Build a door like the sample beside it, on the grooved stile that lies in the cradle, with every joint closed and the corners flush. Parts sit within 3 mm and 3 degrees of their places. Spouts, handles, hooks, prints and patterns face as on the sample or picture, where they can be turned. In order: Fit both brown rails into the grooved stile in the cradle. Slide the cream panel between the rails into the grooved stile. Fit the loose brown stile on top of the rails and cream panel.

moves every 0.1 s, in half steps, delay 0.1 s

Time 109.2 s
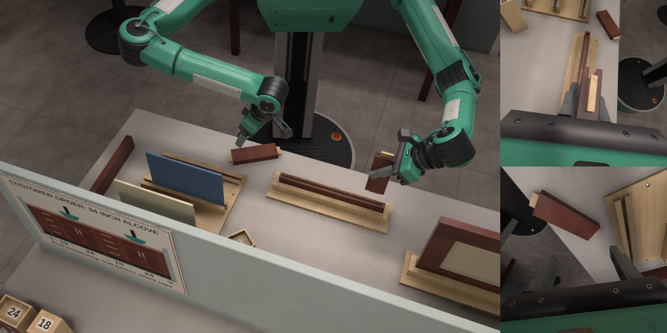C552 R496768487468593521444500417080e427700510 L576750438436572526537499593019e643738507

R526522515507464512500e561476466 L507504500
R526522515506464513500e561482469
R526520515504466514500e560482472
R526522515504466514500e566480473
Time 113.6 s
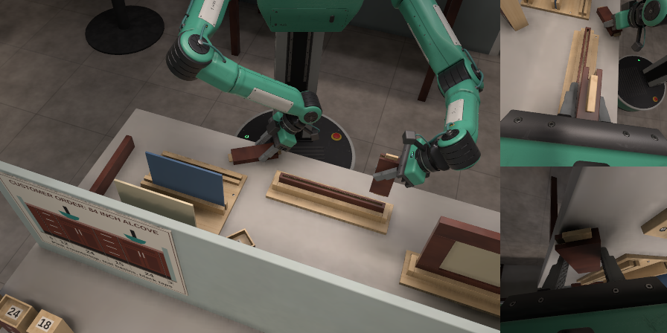C552 R504793492437577489517500401049e460700497 L577751438436572526537499593019e644737507

R504450502501526483500
R506452498499530479500
R508460497499530479500
R510464496499528479500
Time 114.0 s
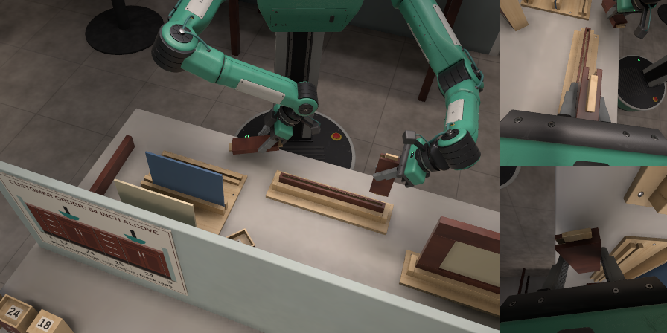C552 R505783492447585501497499400049e450695499 L577751438436572526537499593019e644737507

R508468495498528478500
R508470495496528479500
R510468494493530478500
R510468494492528479500
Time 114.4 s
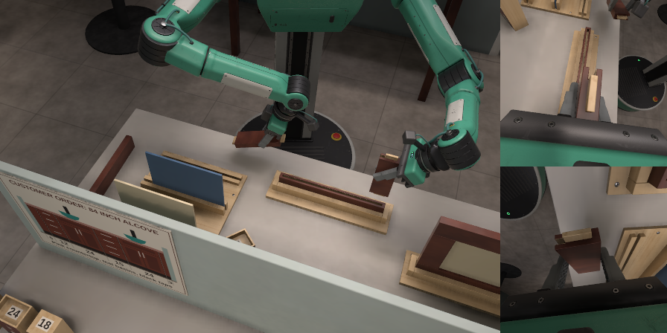C552 R507775490463592510475500403049e441694503 L577751438436572526537499593019e644737507

R512470493493528481500
R511470491490530480500 L499498503
R511472491488528481500e468494518
R511474488488528481500e476494515
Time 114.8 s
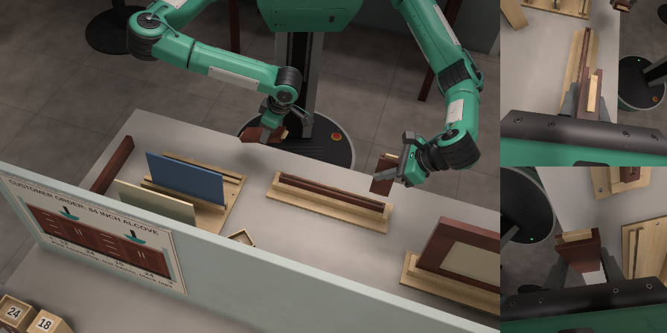C552 R510769488481598510454500411049e433693507 L577751438436572526537499593019e644737507

R511476488488528481500e475496516
R512476485487528482500
R512478485486528485500
R512480485486530485500
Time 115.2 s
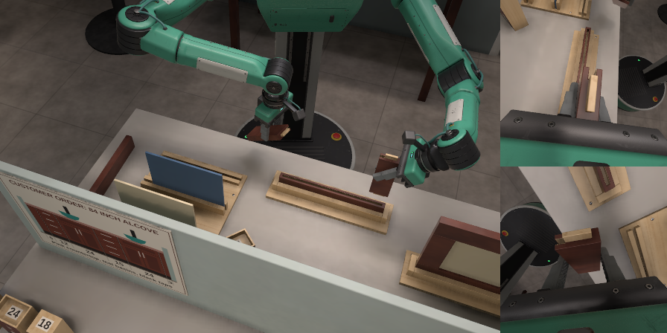C552 R513764485496600503435500424049e427691511 L577751438436572526537499593019e644737507

R511480484483528485500
R511482484483528487500
R512482481483530487500
R512482481481528488500
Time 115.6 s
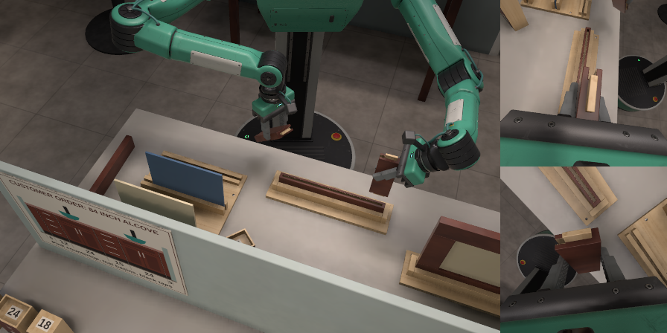C552 R516760481507599490420500440049e423691513 L577751438436572526537499593019e644737507

R510484482481528488500
R509484480480528491500
R509484480480528491500
R511484479479530492500
